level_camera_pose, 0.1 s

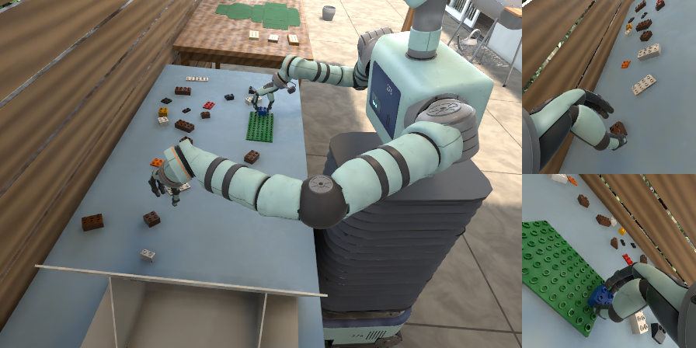R 64 676 1189, 0 100 0, -100 0 5, 26, tips 14 19 104, 19 57 105, 3 58 105. L -181 620 619, 0 100 0, 76 0 -65, 40, tips 13 -13 104, 18 -66 105, 3 -66 105. Base. Camera 1448, 6 65 76, 100 -9 0
R516669547500600500400500505026t500500500i500500500m500500500 L455655405500600500576500435040t500500500i500500500m500500500 B500500500

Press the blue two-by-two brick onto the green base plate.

R516669547500600500400500506011t503525492i499483494m500492497
